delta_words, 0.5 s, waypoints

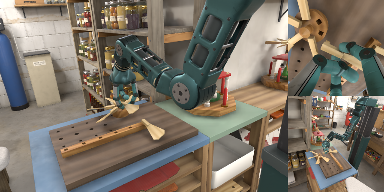R -96 318 740, -3 100 3, 45 4 -89, 22, tips 0 29 107, 13 8 154, -12 7 154. Base. Camera 1213, -2 36 93, 100 6 0

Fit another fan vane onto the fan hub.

R left 7 down 10 away 22 tipnear 1 cw 1 close 15t500500500i489494495m509494495 B500500500
